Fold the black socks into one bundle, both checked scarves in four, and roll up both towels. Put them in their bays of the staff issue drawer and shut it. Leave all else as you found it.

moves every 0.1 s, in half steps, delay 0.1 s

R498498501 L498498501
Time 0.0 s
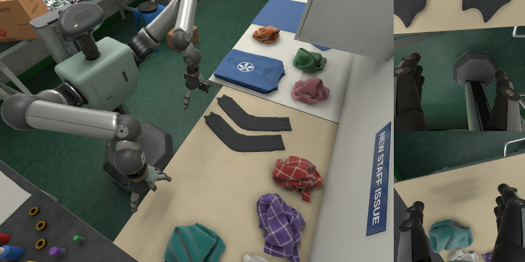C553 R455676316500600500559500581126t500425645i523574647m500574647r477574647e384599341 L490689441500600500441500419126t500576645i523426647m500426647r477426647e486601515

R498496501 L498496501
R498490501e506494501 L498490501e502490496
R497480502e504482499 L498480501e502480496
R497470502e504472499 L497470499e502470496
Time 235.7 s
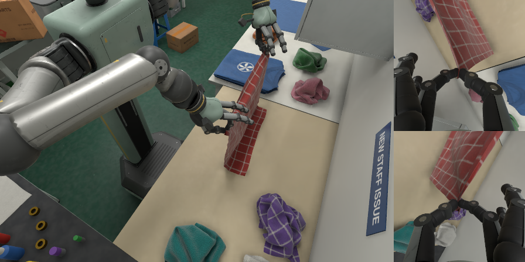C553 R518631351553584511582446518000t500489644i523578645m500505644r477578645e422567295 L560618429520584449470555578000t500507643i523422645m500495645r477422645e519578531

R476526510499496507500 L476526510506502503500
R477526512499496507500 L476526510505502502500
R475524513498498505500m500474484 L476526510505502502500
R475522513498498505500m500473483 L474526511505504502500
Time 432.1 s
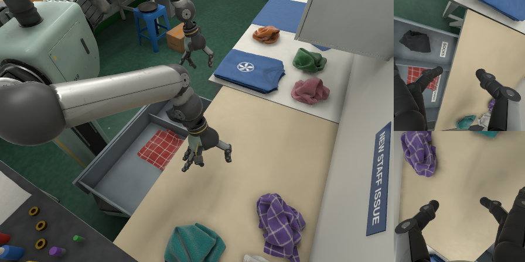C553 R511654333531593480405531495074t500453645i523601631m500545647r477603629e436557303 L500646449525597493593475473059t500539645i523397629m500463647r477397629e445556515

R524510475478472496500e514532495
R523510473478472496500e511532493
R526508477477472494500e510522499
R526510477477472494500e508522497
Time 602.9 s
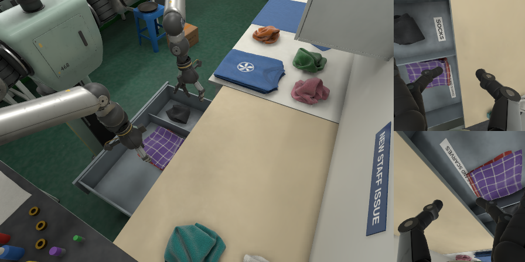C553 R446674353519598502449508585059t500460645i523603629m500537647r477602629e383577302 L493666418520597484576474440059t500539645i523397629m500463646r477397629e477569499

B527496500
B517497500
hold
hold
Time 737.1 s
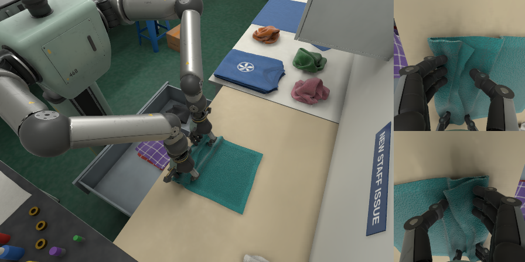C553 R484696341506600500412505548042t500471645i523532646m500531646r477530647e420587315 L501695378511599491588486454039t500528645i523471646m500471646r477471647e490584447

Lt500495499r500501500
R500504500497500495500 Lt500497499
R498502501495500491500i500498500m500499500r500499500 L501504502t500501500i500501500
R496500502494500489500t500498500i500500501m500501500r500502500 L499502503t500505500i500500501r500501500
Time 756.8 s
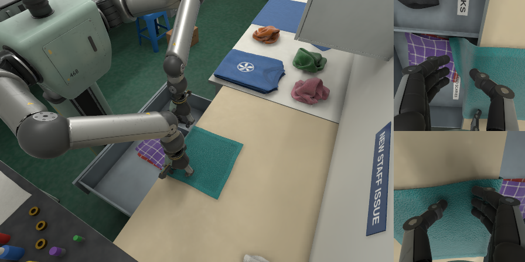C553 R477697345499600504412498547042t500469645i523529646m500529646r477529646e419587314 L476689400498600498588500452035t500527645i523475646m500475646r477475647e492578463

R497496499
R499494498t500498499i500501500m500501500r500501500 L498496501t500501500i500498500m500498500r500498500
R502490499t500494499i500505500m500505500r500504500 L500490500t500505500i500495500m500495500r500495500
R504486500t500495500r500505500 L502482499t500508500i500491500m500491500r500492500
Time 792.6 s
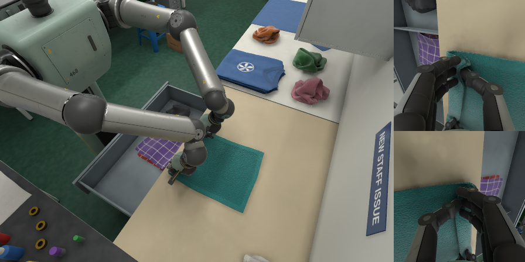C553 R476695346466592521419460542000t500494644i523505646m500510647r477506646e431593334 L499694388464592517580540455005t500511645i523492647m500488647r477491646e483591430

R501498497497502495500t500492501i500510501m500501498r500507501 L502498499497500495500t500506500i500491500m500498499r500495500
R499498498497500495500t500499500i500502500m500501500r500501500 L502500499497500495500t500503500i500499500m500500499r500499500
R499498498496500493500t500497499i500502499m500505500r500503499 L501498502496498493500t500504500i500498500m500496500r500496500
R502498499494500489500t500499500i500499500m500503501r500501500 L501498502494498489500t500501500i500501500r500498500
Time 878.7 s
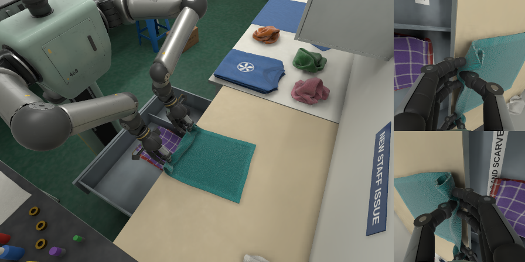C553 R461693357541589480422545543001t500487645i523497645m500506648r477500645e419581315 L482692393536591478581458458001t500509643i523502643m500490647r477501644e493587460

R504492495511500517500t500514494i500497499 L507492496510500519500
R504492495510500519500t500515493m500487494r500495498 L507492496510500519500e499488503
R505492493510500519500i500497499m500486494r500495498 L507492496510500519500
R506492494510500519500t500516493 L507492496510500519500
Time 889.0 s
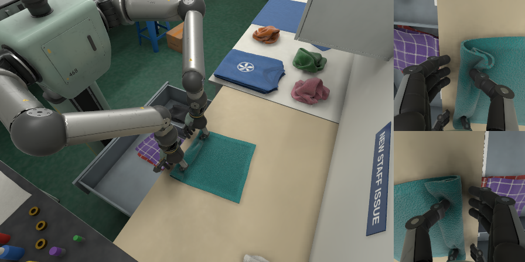C553 R472696351500600504412498547033t500474645i523524647m500524647r477524647e418584313 L492694387494600500588505453034t500528645i523476647m500476647r477476647e491587452

R487502505t500501499 L487508509t500501502
R484502508 L484510508t500499501
R484504508t500502499 L481510510t500497500
R484502508 L480510513t500495500
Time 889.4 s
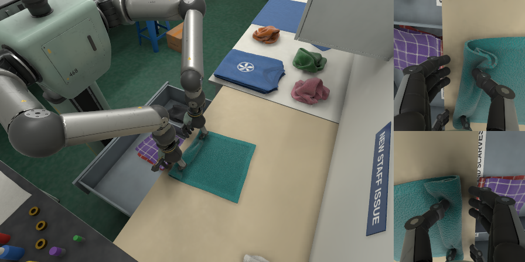C553 R470696352500600504412498547034t500473645i523524647m500524647r477524647e418584313 L490694387494600500588505453039t500532647i523476647m500476647r477476647e492587453

R484502508t500503500 L482510512t500493499
R484502508 L482510512t500492499
R484502508 L482510512t500490499
R484502508 L480508513t500491499
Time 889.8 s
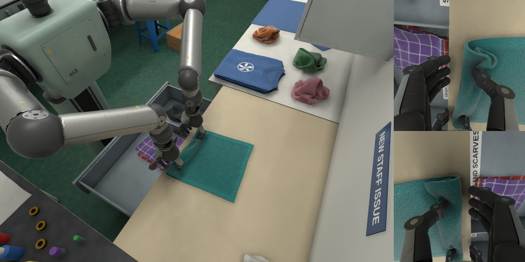C553 R467696353500600504412498547033t500474644i523524647m500524647r477524647e417584312 L488694389494600500588505453037t500531646i523476647m500476647r477476647e492587455

R483502507 L480508513t500491499
R483502507 L482508512t500492498
R484502508t500503501 L482508512
R484502508 L483506511
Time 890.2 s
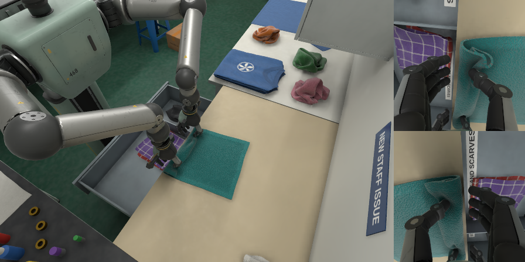C553 R464696355500600504412498548032t500474644i523524647m500524647r477524647e416584311 L485694390494600500588505453031t500525645i523476647m500476647r477476647e492587456

R484502508 L483506511t500497499
R484502508 L483504511
R484502508 L483504511t500499500
R484502508 L485504510e501498502
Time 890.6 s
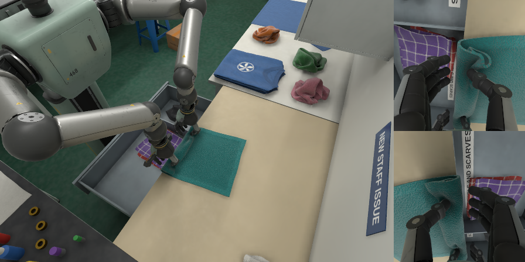C553 R462696356500600504412498548032t500475646i523524647m500524647r477524647e416584310 L482694392493600500588506453028t500522644i523476647m500476647r477476647e492587457

R483504507t500502499 L483504511t500501501
R483504507 L483504511
R484502508t500501499 L485504510t500502501
R484502508 L484504508
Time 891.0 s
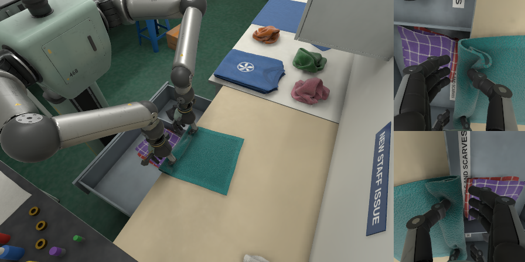C553 R459696358500600504412498548031t500475645i523524647m500524647r477524647e415584310 L480694393493600500588506453030t500523645i523476647m500476647r477476647e492587458

L488504507t500501500
Lt500501500
hold
hold
R495504503496500493500 L496506505496500493500
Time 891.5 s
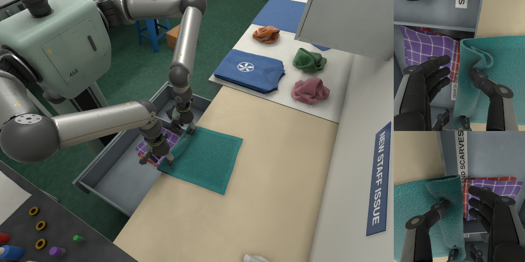C553 R458696358499600504412498547032t500475645i523524647m500524647r477524647e415584310 L478694394493600501588506453032t500526645i523476647m500476647r477476647e492587458

R495506503492500484500t500499500r500501500e500496500 L494508506492500484500t500501501r500499500
R493506504490500481500 L492508506490500481500
R493506504490500481500i500501500m500501500 L492510506489500479500t500502501i500499500m500499500
R495506503490500481500t500498501 L493510504489500479500
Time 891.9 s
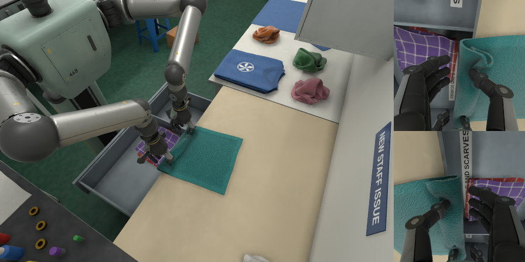C553 R457697359509600499412509547032t500475644i523524647m500524647r477524647e415583310 L477695394503600495588495453032t500526645i523476647m500476647r477476647e493587460

R495506503490500481500r500501500 L495510503490500481500t500502500r500499500
R496508505490500481500t500498501m500501500 L495510503490498481500m500499500
R496506505491502482500t500497501i500501500m500501500r500501500 L496508505491498482500t500503500i500499500m500499500r500498500
R497506504491502482500i500502500m500502500r500501500 L496508505492500481500m500498500
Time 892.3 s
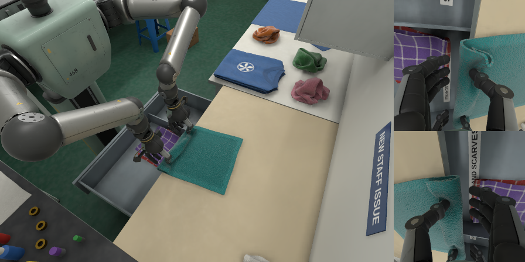C553 R456698359523597491415525546034t500474645i523525647m500525647r477525647e416584311 L477696395519597487586477455034t500526645i523475647m500475647r477475647e493588460

R496506502491500482500t500497500i500501500m500501500 L495510503492500481500m500499500r500499500
R496508502490500481500 L496510502490500481500t500502501
R497508504489500479500i500499500m500499500r500499500 L499508503489500479500
R499506503489500479500t500499500 L499508503489498479500e496510471
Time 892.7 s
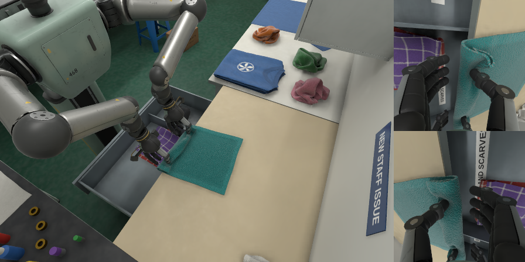C553 R456699359536592484419539544037t500472645i523526647m500526647r477526647e419586313 L476697395532593480582462457036t500528645i523474647m500474647r477474647e493590458

R498506501489500479500 L498510501489498479500e496518466
R498506501488502477500 L498508501490500478500e491526466
R499506503488502477500t500501500i500498500m500498500r500498500 L498508501489500479500t500499501i500502500m500502500r500502500e495526464
R500504504491500482500t500501500m500499500r500499500 L500506500492500484500t500498500i500501500m500501500
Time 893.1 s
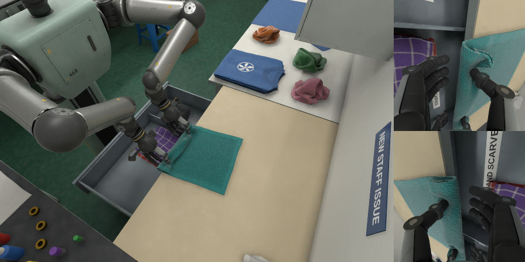C553 R456701359550583476427555541037t500471645i523526647m500526647r477525647e424591320 L476699395546584473575446461037t500528645i523474647m500474647r477474647e491594451

R499502503493500488500t500505499i500496499m500497499r500497499 L502504499493500488500t500493498i500504499m500504499r500504499
R500500500494500489500t500501500i500498500m500498500r500499500 L502502499494498489500t500497500i500503500m500503500r500503500
R500500500494500489500t500504500i500496500m500496500r500496500 L502502499494498489500t500496499m500502499r500502499
R500500500494500489500t500504500e517510536 L500502500497500490500t500489497i500505499m500505499r500505499
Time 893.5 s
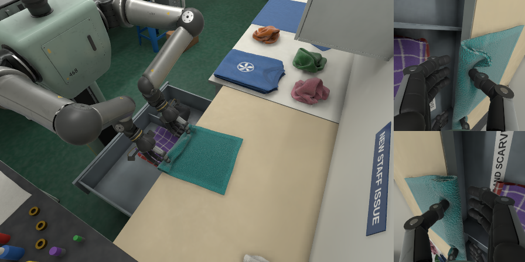C553 R457701359558576471434565537033t500473645i523523647m500523646r477523646e428595327 L477699395555577468569437465031t500526644i523477646m500477646r477477646e490597445

R501500502494500489500t500504500i500496500m500496500r500496500e518506547 L500500500496500493500t500498500i500502500m500502500r500502500
R501498502496500493500t500505500m500496500r500497500e513496538 L500500500t500502501i500504500m500503501r500504501
R501496502i500496500m500496500r500496500e508488519 L500498500i500504501m500503501r500503501
R502496499t500504500m500496500r500496500e503488501 L502496499m500504500r500504500
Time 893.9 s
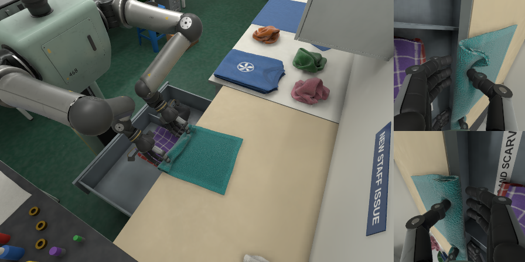C553 R458701358564570468439571535026t500476645i523519647m500519647r477519646e432596336 L478699394559574466566432467026t500523644i523480646m500480646r477480646e488599442

R502496499t500505500i500496500m500496500r500496500e498492496 L502496499503500501500t500498500i500501500m500501500r500501500
R502496499i500496500m500496500r500496500 L502496499t500489497i500504498m500504498r500505498
R502494499t500504500i500495500m500496500r500496500 L502494499501500502500t500480493i500509497m500509497r500509497
R502494499t500505500m500496500r500496500 L502494499t500476490i500511495m500511496r500512495
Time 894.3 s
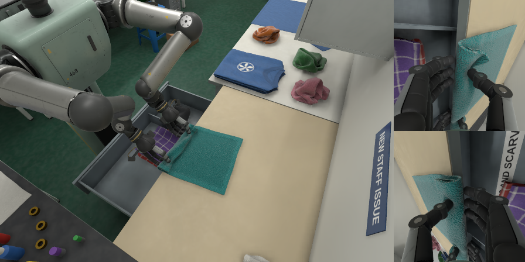C553 R458700358564570468439571535017t500480645i523515647m500515647r477515646e432595337 L478699394558574467566433466022t500522644i523484646m500483646r477483646e489598442

Rt500505500 L499496498501500502500i500510497m500510497r500510497
R499498498t500505500 L499498498t500484493i500508497m500509497r500508497
Rt500505498i500496498m500496498r500498499 Lm500510497r500507498
Rt500513495i500492497m500491497r500494498 Li500506498
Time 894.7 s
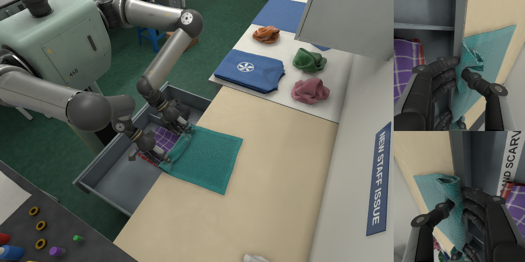C553 R459699358564570468439571535014t500482646i523512647m500514647r477512646e432594336 L479698394557575467567434466007t500512641i523491644m500487645r477491644e489597444

R498498501t500519492i500489496m500488496r500491497 Lr500507498
Rt500516493i500492497m500490496 Lt500485493i500506498
Rt500513494r500495498 Lm500511497
Rt500519490i500493497m500486494r500492496
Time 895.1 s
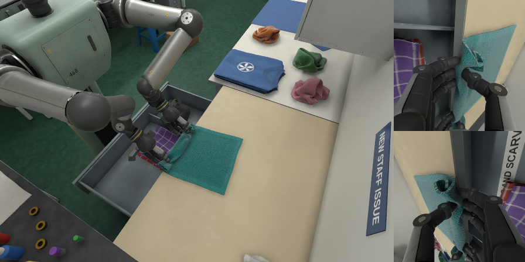C553 R459699358564570468439571535007t500488644i523505644m500513647r477507645e432593336 L479698394557575467567434466007t500512641i523492644m500487645r477492644e489597444

Rt500520489i500492497m500485494r500491496 Lt500484493i500507498
Lr500507498
Lm500511496r500508497
Lt500483492i500507497m500512496
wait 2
R497494499501500502500 L500496500501500502500r500509497
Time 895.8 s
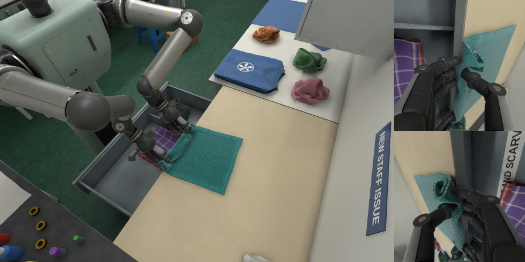C553 R459699358564570468439571535007t500488643i523501643m500513647r477505644e432593336 L479698394557575467567434466007t500511642i523492644m500487646r477492645e489597444

R499488498503500505500 L500488500503500505500
R499484498504500507500 L500486500504500507500i500508497
R500484500504500507500i500496498 L500486500504500507500
R502484499505500509500 L500486500506500511500t500483491m500513495
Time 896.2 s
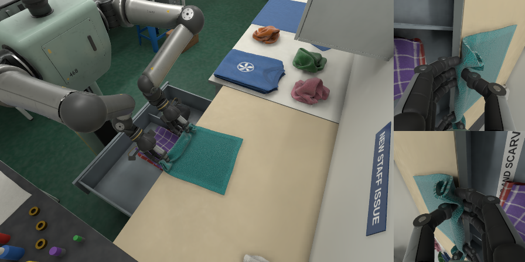C553 R459697357561573469437568536006t500489643i523501643m500513647r477505644e431590332 L479696394555577468569437465006t500511642i523493644m500487646r477493645e490594447

R501486497508500514500 L500486500508500514500
R501486497509500518500e465474442 L502488499509500518500
R503488496509500518500e462496437 L503490496509500518500r500509496
R503490494511500517500e462498441 L505490497509500518500
